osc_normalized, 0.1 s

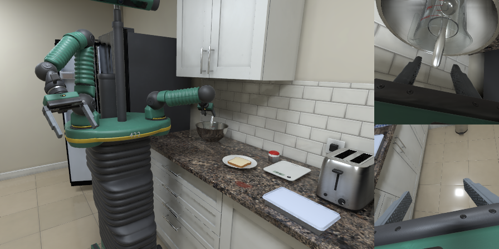R 382 -278 1230, 64 23 -73, 27 -96 -7, 110. L -32 708 1122, -37 70 -61, -88 -47 0, 63. Base. Camera 1200 -400 1429, -79 57 -23, 58 81 2

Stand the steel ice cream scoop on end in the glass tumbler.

[0.000, 0.000, 0.000, 0.000, 0.000, 0.000, -1.00, 0.026, -0.047, 0.050, 0.000, 0.000, 0.000, -0.64, 0.000, 0.000, 0.000]
